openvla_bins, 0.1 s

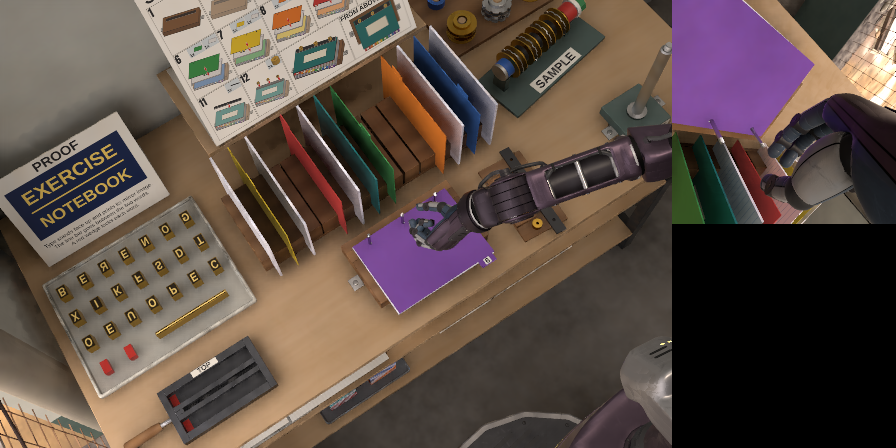R 137 -13 1356, -62 -37 69, -21 93 31, 14, tips 13 26 104, 20 52 105, 5 53 105, -8 34 55, -18 33 50. Base. Camera 1413, -9 -38 -92

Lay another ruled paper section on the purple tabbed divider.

121 123 127 119 132 138 45 128 128 128 128 128 128 128 128 128 128 128 128 128 128 128 128 128 128
